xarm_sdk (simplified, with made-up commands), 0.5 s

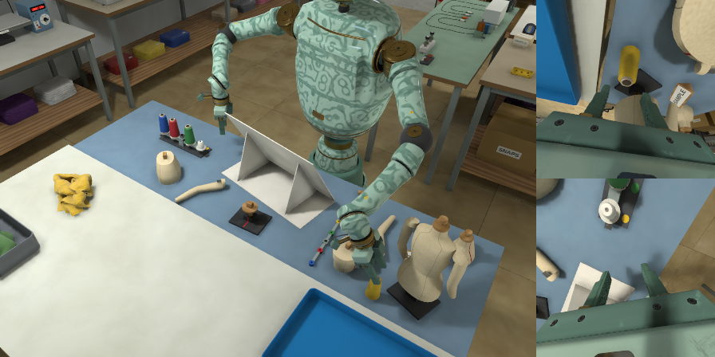R 375 -321 132, 0 0 -100, -70 -72 0, 53. L 486 559 115, -18 47 -87, -94 -34 0, 54. Base. Camera 1227 891 1135, -51 -56 -66, -74 68 0
right.set_servo_cartesian([374.8, -320.7, 131.6, -179.9, -0.1, -44.2])
right.set_gripper_position(411)
left.set_servo_cartesian([486.1, 558.7, 114.9, 179.7, 29.9, -70.0])
left.set_gripper_position(417)
base.move(0.0, 0.0, 0.0)

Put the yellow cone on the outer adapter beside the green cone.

right.set_servo_cartesian([374.7, -320.6, 131.5, -179.9, -0.1, -44.2])
left.set_servo_cartesian([487.7, 559.1, 72.6, 180.1, 30.1, -70.2])
base.move(0.0, -0.1, 0.0)
